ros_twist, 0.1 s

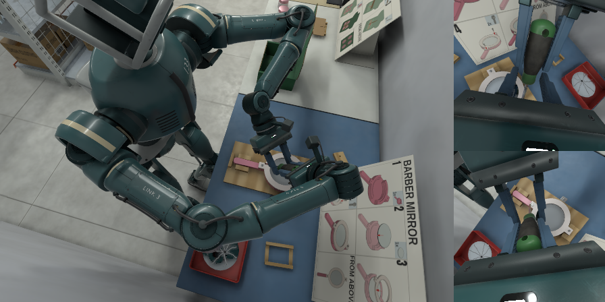R 467 14 211, -49 27 -83, 49 87 -1, 33. L 447 26 188, 67 -38 -64, -49 -87 0, 42. Base. Camera 428 -308 856, -20 40 -89, 89 46 1

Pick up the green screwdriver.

right_twist: {linear: {x: 0.000, y: 0.000, z: 0.000}, angular: {x: 0.00, y: 0.00, z: 0.00}}
right_gripper: {position: 0.000}
left_twist: {linear: {x: 0.000, y: 0.000, z: 0.000}, angular: {x: 0.00, y: 0.00, z: 0.00}}
left_gripper: {position: 0.054}
cmd_vel: {linear: {x: 0.000, y: 0.000}, angular: {z: 0.00}}
